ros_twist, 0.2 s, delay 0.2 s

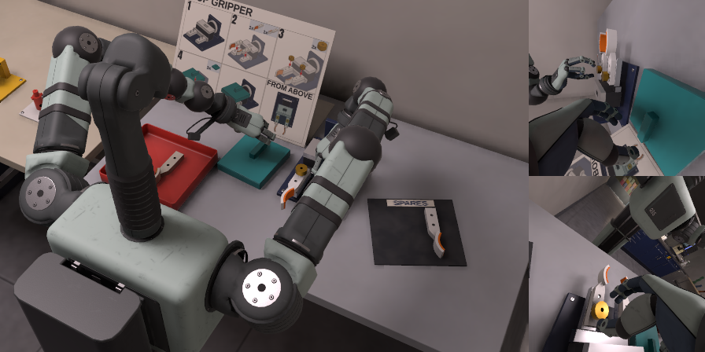R 536 -128 102, 0 -1 -100, -89 45 0, 36, tips 13 15 105, 20 63 106, 6 64 105, -8 34 55. L 582 90 83, 58 0 -82, 0 100 0, 47, tips 13 -9 104, 20 -69 105, 6 -69 105, -9 -34 55. Base. Camera -416 -481 1173, 60 33 -73, 48 -88 -1

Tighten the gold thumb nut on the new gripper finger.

right_twist: {linear: {x: -0.001, y: -0.001, z: 0.001}, angular: {x: -0.01, y: 0.00, z: 0.13}}
right_gripper: {position: 0.036}
right_thumb: {thumb_x: 0.000, thumb_y: 0.000, thumb_z: 0.000}
right_index: {index_x: 0.000, index_y: 0.000, index_z: 0.000}
right_middle: {middle_x: 0.000, middle_y: 0.000, middle_z: 0.000}
right_ring: {ring_x: 0.000, ring_y: 0.000, ring_z: 0.000}
left_twist: {linear: {x: 0.000, y: 0.000, z: 0.000}, angular: {x: 0.00, y: 0.00, z: 0.00}}
left_gripper: {position: 0.047}
left_thumb: {thumb_x: 0.000, thumb_y: 0.000, thumb_z: 0.000}
left_index: {index_x: 0.000, index_y: 0.000, index_z: 0.000}
left_middle: {middle_x: 0.000, middle_y: 0.000, middle_z: 0.000}
left_ring: {ring_x: 0.000, ring_y: 0.000, ring_z: 0.000}
cmd_vel: {linear: {x: 0.000, y: 0.000}, angular: {z: 0.00}}
